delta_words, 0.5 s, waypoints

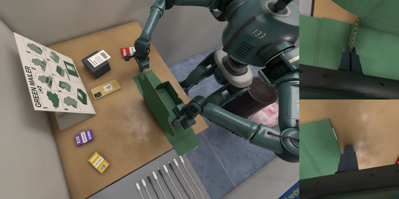R 0 754 542, 0 100 0, -48 0 88, 0. L 182 717 187, -24 96 -13, -47 0 88, 2. Base. Camera 766, 7 91 41, 100 -7 0

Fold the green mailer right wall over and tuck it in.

R right 5 down 1 near 13 tipaway 0 L down 9 near 1 tipaway 1 tipright 1 close 2 B500500500
